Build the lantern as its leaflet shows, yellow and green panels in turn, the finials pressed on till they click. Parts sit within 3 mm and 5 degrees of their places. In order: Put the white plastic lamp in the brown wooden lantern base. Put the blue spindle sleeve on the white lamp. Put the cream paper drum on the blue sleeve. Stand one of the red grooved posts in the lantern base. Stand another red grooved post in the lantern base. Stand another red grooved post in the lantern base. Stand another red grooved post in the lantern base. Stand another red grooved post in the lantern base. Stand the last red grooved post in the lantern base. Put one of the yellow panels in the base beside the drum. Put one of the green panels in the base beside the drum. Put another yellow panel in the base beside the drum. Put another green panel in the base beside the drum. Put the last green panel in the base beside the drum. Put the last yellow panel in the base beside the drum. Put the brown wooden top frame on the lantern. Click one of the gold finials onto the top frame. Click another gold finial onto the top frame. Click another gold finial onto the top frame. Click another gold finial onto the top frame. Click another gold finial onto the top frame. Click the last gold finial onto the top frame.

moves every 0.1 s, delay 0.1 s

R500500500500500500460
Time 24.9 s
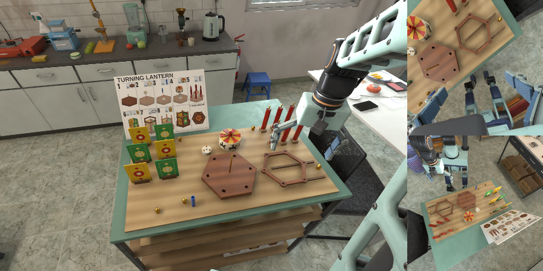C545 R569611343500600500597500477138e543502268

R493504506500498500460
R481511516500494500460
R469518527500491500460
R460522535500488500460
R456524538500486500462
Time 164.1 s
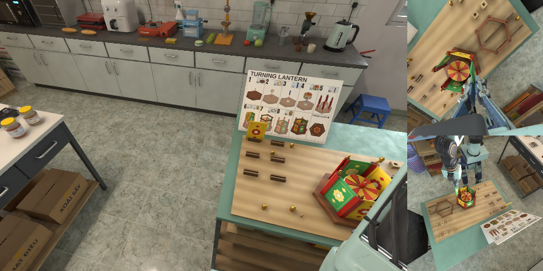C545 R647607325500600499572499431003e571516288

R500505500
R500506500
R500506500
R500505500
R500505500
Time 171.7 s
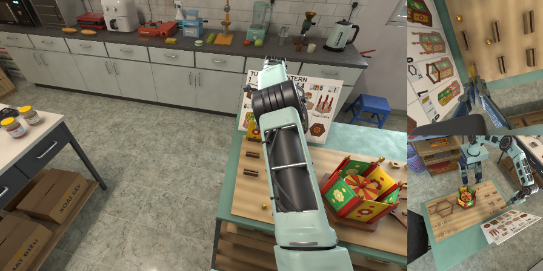C545 R560650416501600500477501403003e537562332

R500482499e497496499
R500476499e500495499
R501475498499499500500e502492497
R509469490500496500500
R517466480500491500500
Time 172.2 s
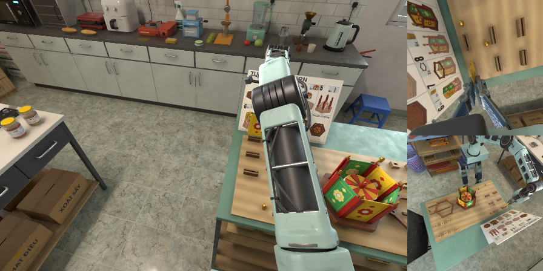C545 R562637414502600500480500402003e537556330

R528468468500485501500
R535474459499481500500
R538476457499481500500
R538476456499480500500
R538476456499480500500
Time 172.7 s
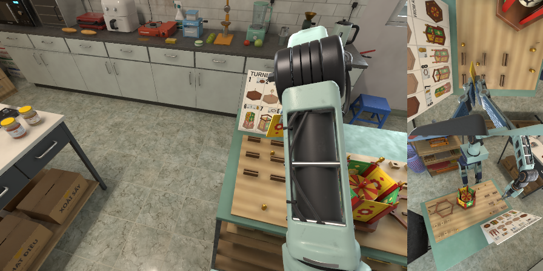C545 R580622393501600501514501401003e541533316

R538476457499480500500
R538476457499480500500
R538477457499480500500
R538477457499480500500
R538476457499481500500
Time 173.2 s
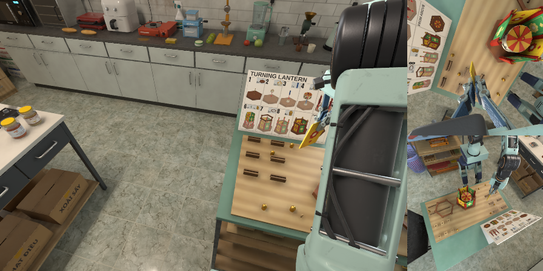C545 R601609370500600501549500413003e550519301

R539476457500481500500
R536480460500481500500
R526494471499486500500
R516507482499492500500e504500498
R507509493499496499500
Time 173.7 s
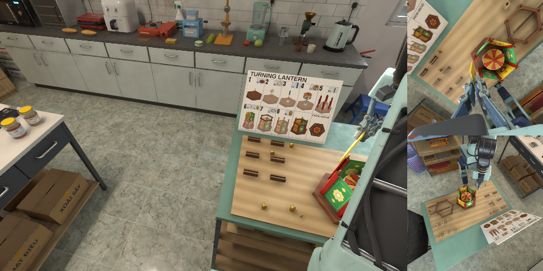C545 R618603352499600500572501430003e556514292

hold
hold
hold
hold
R502502499499501500500
R503503499499502500500
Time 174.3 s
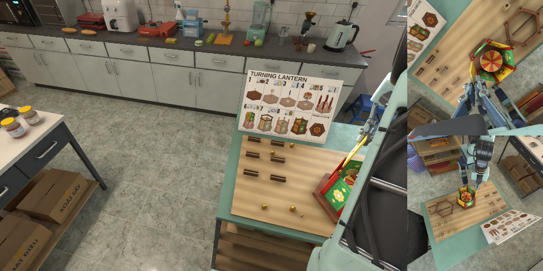C545 R618604351500600499572499431003e556514293

R503505500
R501505501
R500505500
R500505500
R500506500
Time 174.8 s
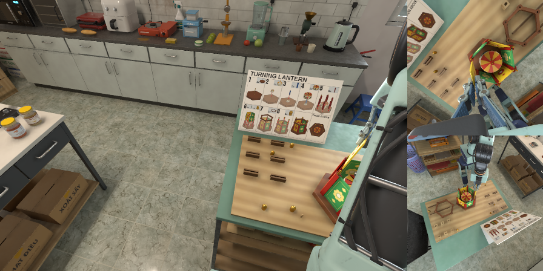C545 R619607351500600499572499430003e557515294

R500506500
R500506500
R500505500
R500505500
R500506500
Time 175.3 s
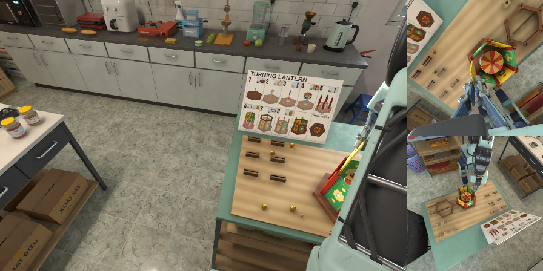C545 R619610351500600499572499430003e557515294

R500506500
R500506500
R500505500
R500504500
R500502500
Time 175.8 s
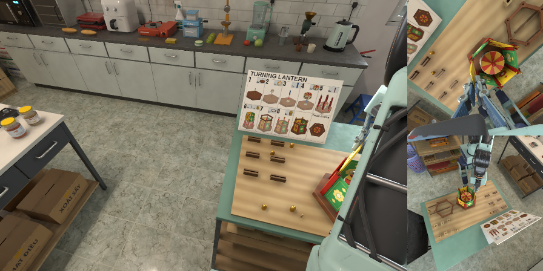C545 R619613351500600499572499430003e557516295

hold
hold
R500513501
R500526501
R500534500
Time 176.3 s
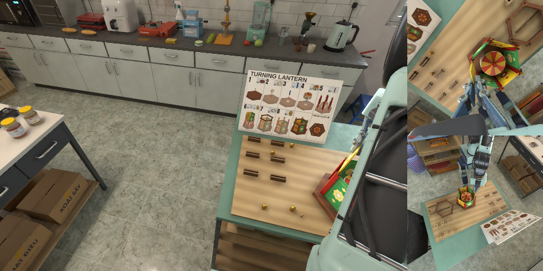C545 R619619352500600499572499430003e558517297

R500534500
R500534500
R500534499
R500530500
R500526500
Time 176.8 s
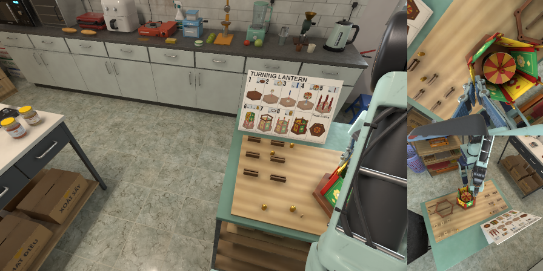C545 R619637352500600499572499430003e561523303

R501518500
R500512499
R500506499
hold
hold
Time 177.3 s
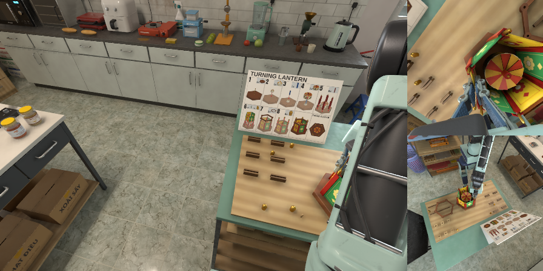C545 R619643352500600499572499430003e563525305

R501501500499500500515
hold
hold
hold
R499497500
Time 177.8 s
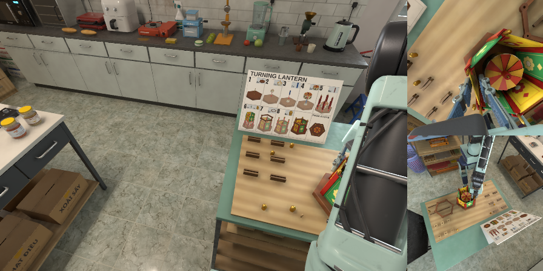C545 R619643352500600499572499430021e563525305

R500485500
R501471499500500500513
R505458496500498500500
R512454492500494500500
R528468481500484500500
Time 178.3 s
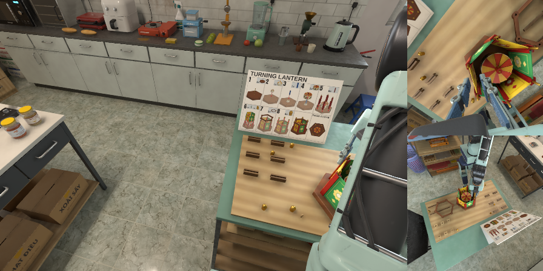C545 R622626350501600499574499433034e561519298

R542488471499474501500
R549499467498471502500
R550500467499471501500e530509494
R549501466499471500500
R549503466499471500500
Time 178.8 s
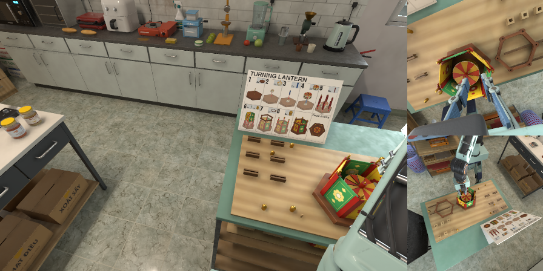C545 R647623333500600497598499479034e576522294

R546515469499472500500
R540528472499475500500
R530542479499482499500
R523551485499487499500
R517554490500490499500
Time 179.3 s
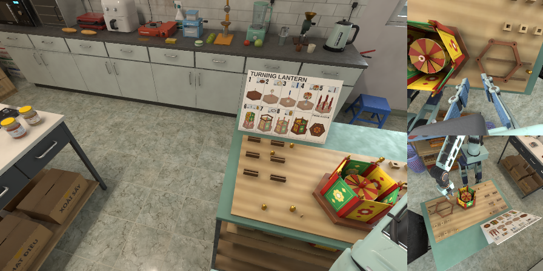C545 R667640320501600494598501520034e593533292

R515553490500491499500
R509544493500494499500
R504532498
R500516500
hold
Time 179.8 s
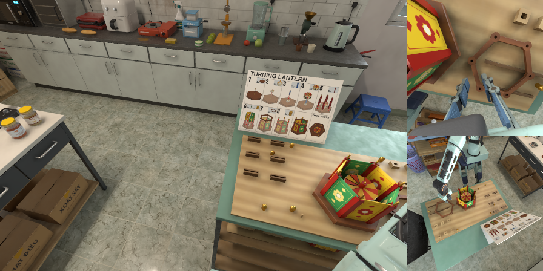C545 R671661317501600494596500529034e601543293

hold
hold
R501507501500500499500
R502514500499500499500
R501522500
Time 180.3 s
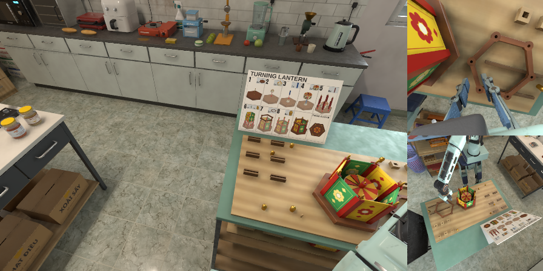C545 R672664317502600494596499529034e602545294

R501524500
R499516500
hold
hold
R500500500500500500473
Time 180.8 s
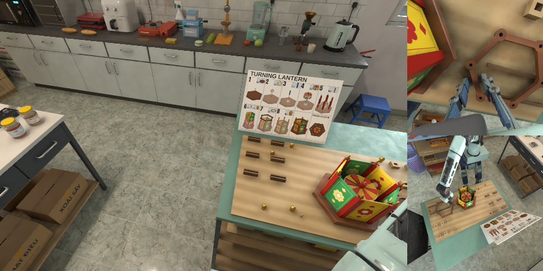C545 R672670317503600494596499529034e604549295

hold
hold
hold
hold
hold
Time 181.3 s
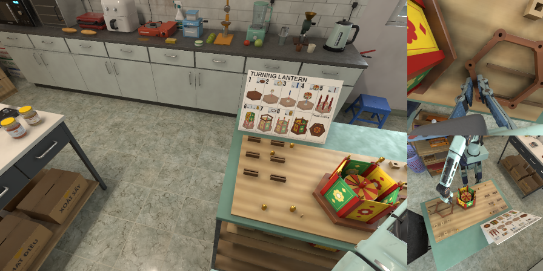C545 R672670317503600494596499529013e604549295

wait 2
R500492500
R500483500
R500467500e488482498
R499453501
R496443502
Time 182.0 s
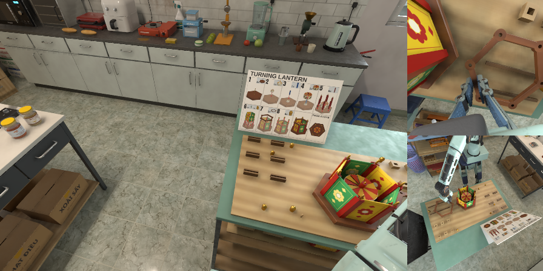C545 R671660317503600494596499528013e599541294

R494439501
R491438502
R487442504
R473457508501500501500
R457474513
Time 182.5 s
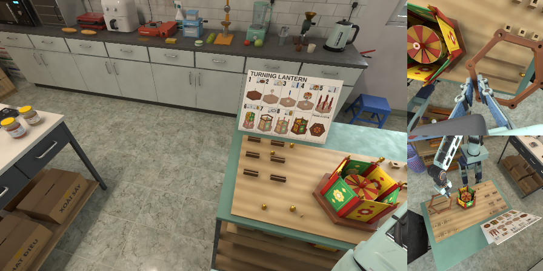C545 R666628318503600494596499528013e587525288

R446487516501500501500
R441494517502500501500
R440497517
R439497517502500502500
R440497517
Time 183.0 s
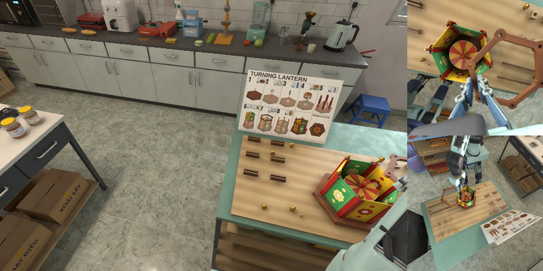C545 R636622327502600498596498528013e568512282

R444499515501500502500
R460508512
R477516507501500501500
R491514503
hold
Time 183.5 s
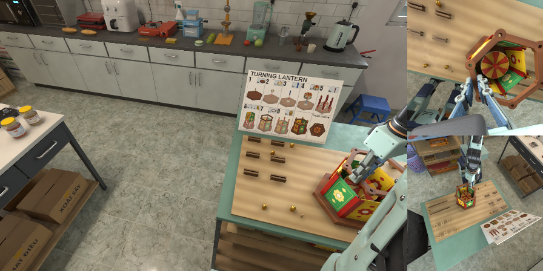C545 R614626332500600500596500528013e561509280

hold
hold
hold
R501501500
R501502500
R501504500
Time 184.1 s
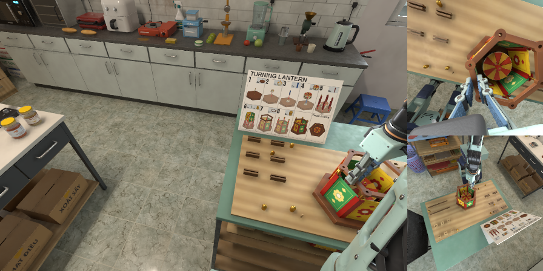C545 R614627333500600500596500528013e561509281

R500505500
R500505500
R500505500
R500506500
R500506500
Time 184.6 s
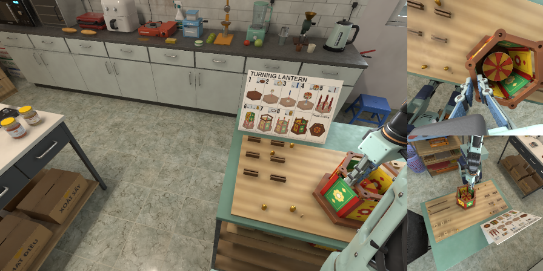C545 R614630333500600500596500528013e562510282

R500505500
R500505500
R500506500
R500506501e499502505
R500505500
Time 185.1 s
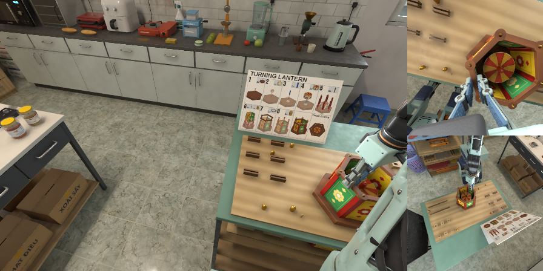C545 R614633333500600500596500528013e562511284

R500504500
hold
R500500500
hold
hold
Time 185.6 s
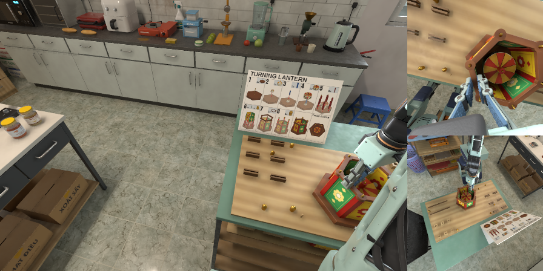C545 R614634333500600500596500528013e562511284

hold
hold
hold
R500500500500500500518
hold
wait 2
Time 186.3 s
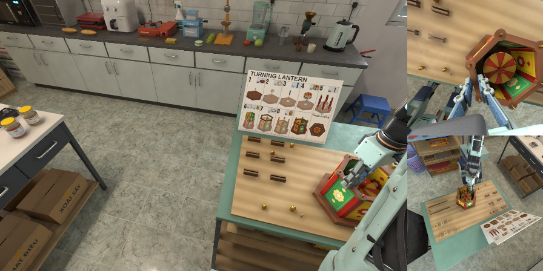C545 R614634333500600500596500528028e562511284

hold
hold
R500496500
R500483500
R493473499500500500506
R475478498
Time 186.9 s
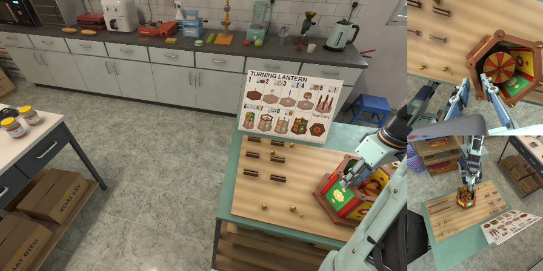C545 R614629333501600500596499528031e560509281

R459493497
R455515497
R458533497
R465545497
R472550498
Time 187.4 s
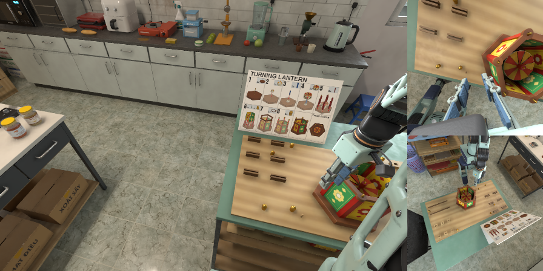C545 R593635331501600500596499528037e553507279

R475551497
R477547498
R481537498
R488524499
R494511499
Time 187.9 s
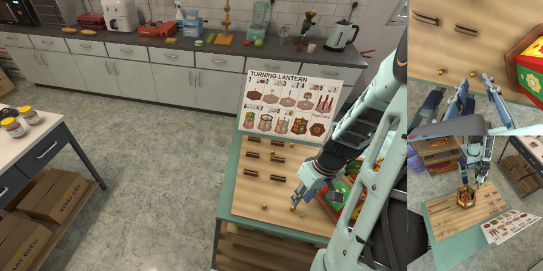C545 R581659329500600500596500528037e556514292

hold
hold
hold
R500507501
R500515501501500500500
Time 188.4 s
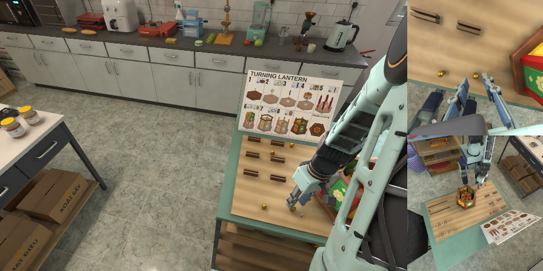C545 R580661330500600500596500528037e556515294

R500522501
R500524500
R500516500
hold
hold
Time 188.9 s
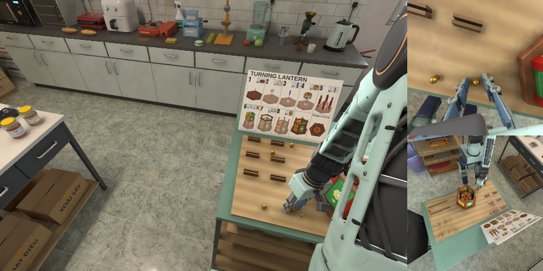C545 R580671330500600501596500528037e560520299

R500500500500500500472
R500500500
hold
hold
hold
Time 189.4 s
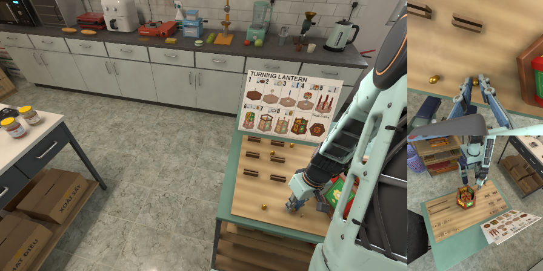C545 R580670330500600501596500528017e560520299

hold
hold
hold
R501485500
R503468501
R510454504
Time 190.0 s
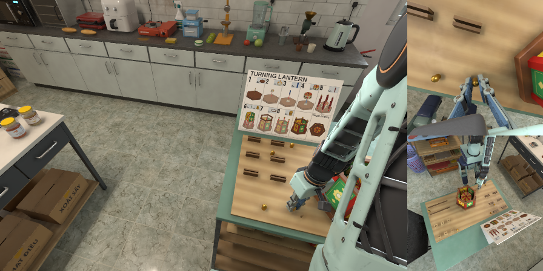C545 R580663330500600501596499528017e558516294

R518449508
R524445511
R527446512
R529446512
R532449513
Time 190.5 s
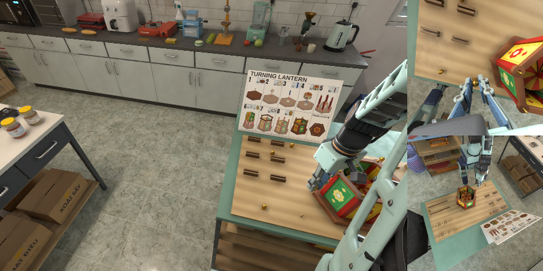C545 R593635335500600501596499528017e554507280

R538457516
R542469519
R533492515e512510518
R520509509
R509511504
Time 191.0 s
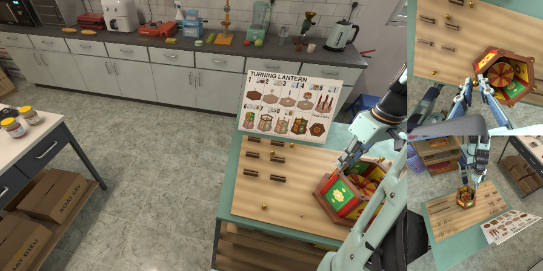C545 R610623343500600500596500528017e559511284

hold
hold
hold
R500500501
R500501501
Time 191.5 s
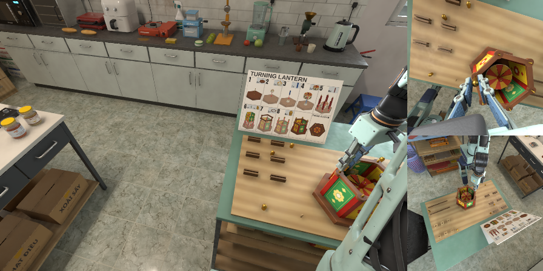C545 R611624343500600501596499528017e560511285

R500502501
R500504501
R500505500
R500506500
R500506500
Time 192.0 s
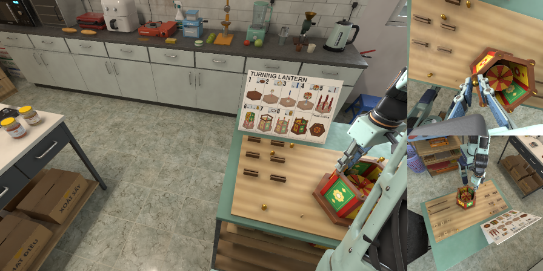C545 R611626344500600501596499528017e560512286

R500506500
R500505500
hold
R500501500
hold
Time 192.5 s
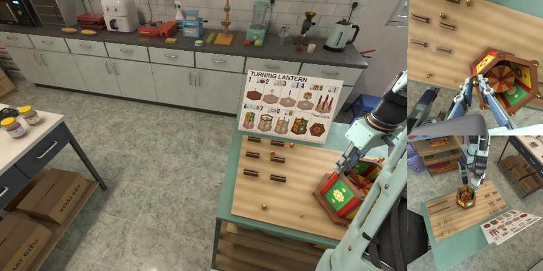C545 R611629344500600501596500528017e561512287

hold
R500501500
R500503500
R500505500
R500506500
R500508499
R500511499
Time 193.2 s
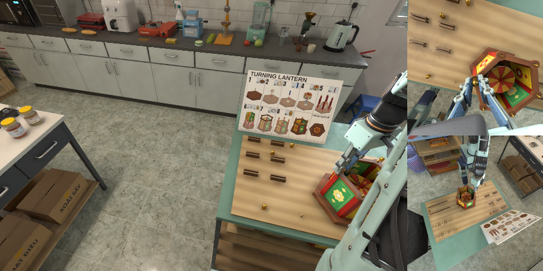C545 R611629344501600501596499528017e561512288

R500512500
R500510500
hold
hold
R500504500
R500502500499500501519
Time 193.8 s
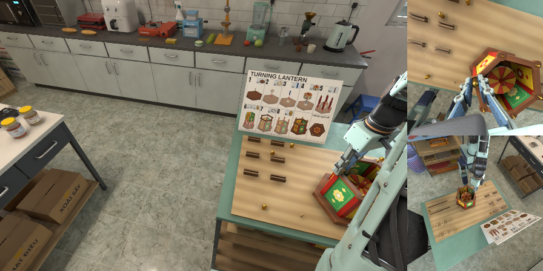C545 R611631344501600501596499528016e562513288

R500501500
hold
R500502499500500500500
hold
hold
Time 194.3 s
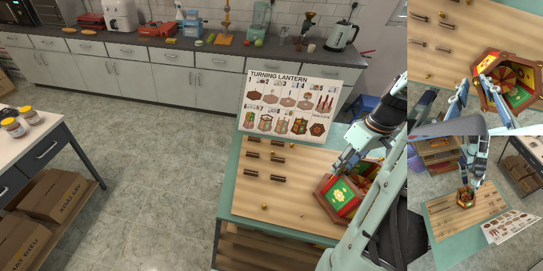C545 R610631344500600500596500528034e561513288

R500499500
R500487500
R500474503
R499473514500497500503
R497483527500493500503
